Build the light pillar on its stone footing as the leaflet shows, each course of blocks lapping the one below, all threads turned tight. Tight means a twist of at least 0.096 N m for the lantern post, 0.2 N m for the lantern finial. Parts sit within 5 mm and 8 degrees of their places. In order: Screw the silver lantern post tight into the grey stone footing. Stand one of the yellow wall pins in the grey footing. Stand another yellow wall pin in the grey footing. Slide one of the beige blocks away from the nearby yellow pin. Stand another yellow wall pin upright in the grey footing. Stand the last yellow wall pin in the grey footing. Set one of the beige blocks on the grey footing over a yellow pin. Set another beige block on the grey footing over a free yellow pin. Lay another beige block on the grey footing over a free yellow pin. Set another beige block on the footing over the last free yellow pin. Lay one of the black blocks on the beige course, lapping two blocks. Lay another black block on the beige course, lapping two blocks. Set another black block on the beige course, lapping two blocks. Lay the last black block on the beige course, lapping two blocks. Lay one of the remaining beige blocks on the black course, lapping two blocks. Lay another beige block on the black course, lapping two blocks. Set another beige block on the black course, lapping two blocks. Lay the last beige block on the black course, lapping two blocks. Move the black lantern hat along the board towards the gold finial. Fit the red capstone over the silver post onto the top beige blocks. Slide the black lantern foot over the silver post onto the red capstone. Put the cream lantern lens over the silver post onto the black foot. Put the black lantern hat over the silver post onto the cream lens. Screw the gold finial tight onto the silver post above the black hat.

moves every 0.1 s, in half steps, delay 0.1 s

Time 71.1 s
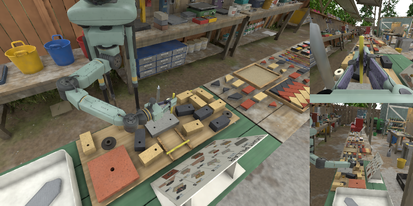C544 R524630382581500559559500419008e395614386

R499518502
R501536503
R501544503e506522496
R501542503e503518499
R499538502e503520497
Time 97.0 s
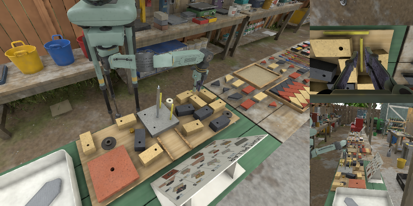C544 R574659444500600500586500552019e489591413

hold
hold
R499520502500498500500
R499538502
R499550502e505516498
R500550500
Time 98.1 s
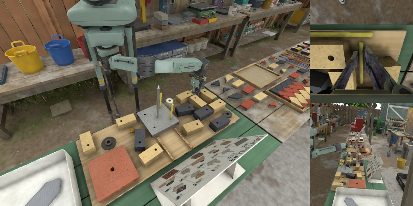C544 R573672444500600500585500552014e490597412

hold
hold
R500496500
R500474500
R500446500
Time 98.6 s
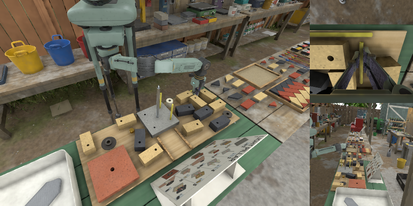C544 R573672444500600500585500552009e490596412

R496426494500502500500
R492422483502508501500
R479428458506524502500e469484476
R463442434509538504500e454492459
R449458411511550505500e437492449
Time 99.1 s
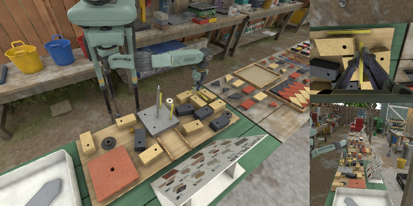C544 R571655440500600501589500546009e486590410

R444468402511554505500e429510442
R441470397512558503500e425514442
R442474395514558502500e421502451
R440472394514558502500e419494459
R442472395513558499500e417492465
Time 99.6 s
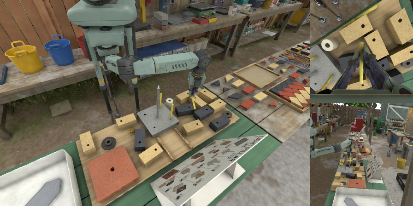C544 R555645411502599514600499492009e462590394

R443472398512558498500
R442472395510560496500
R443472398511558494500
R443472398509556493500
R445472399509556493500
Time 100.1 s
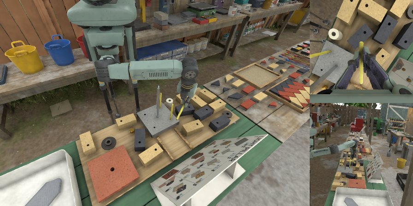C544 R542638387514597521584500447009e445589388

R448474402508554492500
R457480423508542492500
R468484443505532493500
R485492470e482506497
R496498490
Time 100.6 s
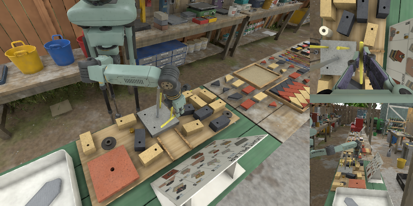C544 R529632365529594519555500416009e429588386

R502502501499500502500
hold
hold
hold
R497502501501500498500
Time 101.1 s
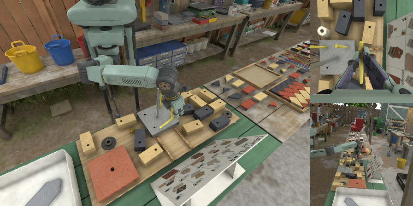C544 R529632363529594518553500415009e429589386

R491508505502496494500
R483516510507492488500e462510497
R472522514515488480500e442514497
R463524521521484472500e425522499
R453524528529482462500e412542498
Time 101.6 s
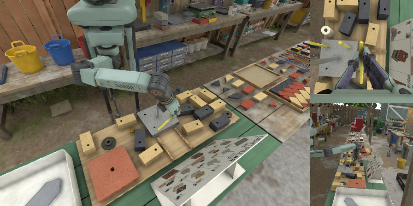C544 R523636367540587529560500420009e417592385

R451516529537480455500e414556498
R450504525543482451500e424562500
R454492517547486450500e435560505
R453480508550492449500e442556508
R453472498546500452500e445552512
